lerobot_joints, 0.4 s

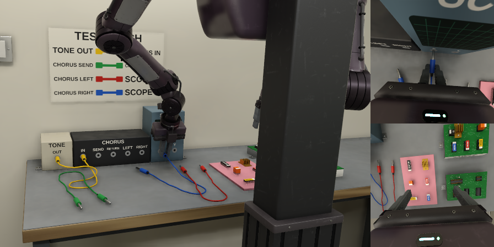R joints -23 -9 14 123 -19 -85 2, 371 -260 181, 24 0 -97, 0 -100 0, 110. L joints 55 15 -97 61 -38 -35 123, 547 58 50, 37 0 -93, 0 -100 0, 12. Torso joints 931. Base. Camera -706 473 440, 91 -36 -21, -36 -93 4
{"right_j1.pos": -23.5, "right_j2.pos": -9.0, "right_j3.pos": 13.8, "right_j4.pos": 123.4, "right_j5.pos": -18.7, "right_j6.pos": -84.6, "right_j7.pos": 2.1, "right_grip.pos": 100, "left_j1.pos": 54.7, "left_j2.pos": 14.9, "left_j3.pos": -97.3, "left_j4.pos": 60.8, "left_j5.pos": -38.2, "left_j6.pos": -35.0, "left_j7.pos": 122.7, "left_grip.pos": 11, "t1.pos": 930.7, "forward.pos": 0.0, "left.pos": 0.0, "turn_left.pos": 0.0}

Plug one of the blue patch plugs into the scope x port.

{"right_j1.pos": -23.2, "right_j2.pos": -9.0, "right_j3.pos": 13.8, "right_j4.pos": 123.3, "right_j5.pos": -18.7, "right_j6.pos": -84.9, "right_j7.pos": 2.1, "right_grip.pos": 100, "left_j1.pos": 56.3, "left_j2.pos": 11.8, "left_j3.pos": -98.5, "left_j4.pos": 54.5, "left_j5.pos": -38.4, "left_j6.pos": -31.1, "left_j7.pos": 122.1, "left_grip.pos": 0, "t1.pos": 929.6, "forward.pos": 0.1, "left.pos": 0.0, "turn_left.pos": 0.0}
